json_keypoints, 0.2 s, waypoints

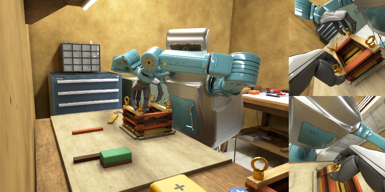R 371 8 143, 0 0 -100, -73 68 0, 33, tips 15 23 124, 21 70 126, 4 71 126. L 505 154 142, 0 1 -100, -5 100 1, 34, tips 15 -23 124, 21 -72 125, 4 -72 125. Base. Camera 877 891 338, -46 -87 -18, -89 46 1
{"right": {"points": [371.1, 7.6, 262.8, 390.6, -10.3, 142.8, 352.0, 25.6, 142.8], "thumb": [15.1, 22.9, 124.0], "index": [21.1, 70.4, 125.7], "middle": [4.3, 71.1, 125.8]}, "left": {"points": [504.9, 153.2, 261.5, 503.5, 180.9, 141.7, 506.3, 127.1, 141.3], "thumb": [15.0, -23.2, 124.3], "index": [21.1, -72.2, 125.0], "middle": [3.8, -71.9, 125.0]}, "base": [0.0, 0.0, 0.000]}

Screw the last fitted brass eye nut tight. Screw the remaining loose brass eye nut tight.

{"right": {"points": [371.5, 9.7, 260.8, 398.0, 9.5, 141.0, 346.5, 9.3, 140.7], "thumb": [15.2, 24.2, 124.3], "index": [21.1, 68.4, 125.7], "middle": [4.3, 68.6, 125.8]}, "left": {"points": [502.8, 148.6, 261.5, 483.4, 166.7, 141.6, 520.9, 130.7, 141.4], "thumb": [15.0, -24.6, 124.3], "index": [21.1, -70.1, 125.0], "middle": [3.8, -69.7, 125.0]}, "base": [0.1, -0.2, 0.001]}
